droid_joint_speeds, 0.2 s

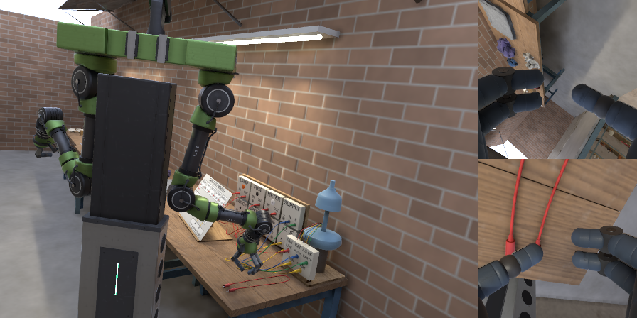R joints 76 -19 101 21 -104 46, 155 -425 78, -9 -12 -99, -50 -85 15, 24, tips 0 -21 129, 12 20 131, -12 20 131. L joints 59 -4 139 0 -104 -90, 361 505 418, 75 -1 -66, -47 69 -55, 24, tips 0 21 130, 12 -20 131, -12 -20 130. Torso joints 822. Base. Camera -1217 -347 808, 98 1 -19, 4 -99 13

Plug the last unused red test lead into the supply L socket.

[0.49, 0.02, -0.25, 0.32, -0.10, 0.61, 0.81, 0.000, 0.000, 0.000, 0.000, 0.000, 0.000, 0.000, 0.000, 0.000, 0.00, 0.00, 0.00, 0.00, 0.00, 0.00, 0.81, 0.000, 0.000, 0.000, 0.000, 0.000, 0.000, 0.000, 0.000, 0.000, 0.000, 0.000, 0.000, 0.00]
